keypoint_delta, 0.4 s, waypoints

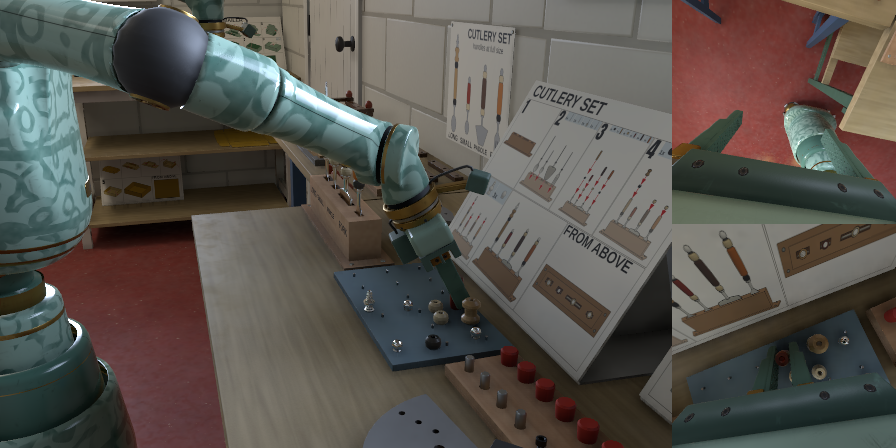R 155 373 793, 46 89 3, 7 0 -100, 16. L -260 212 1430, 0 100 0, 24 0 -97, 110. Base. Camera 402, 0 33 94, 100 1 0

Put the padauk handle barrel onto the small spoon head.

R495472504501501483499501515 L500500500 B500500500
